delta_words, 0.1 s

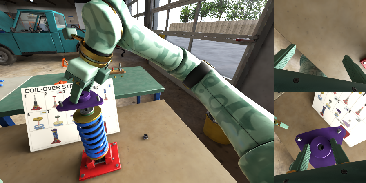R -164 170 286, -51 85 12, 22 -1 98, 47. L -394 377 84, 0 100 0, 60 0 80, 110. Base. Head -33 30. Camera 515, 0 50 87, 100 0 0

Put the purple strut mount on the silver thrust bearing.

R right 1 down 10 away 1 tipaway 0 close 10 L right 0 B500500500
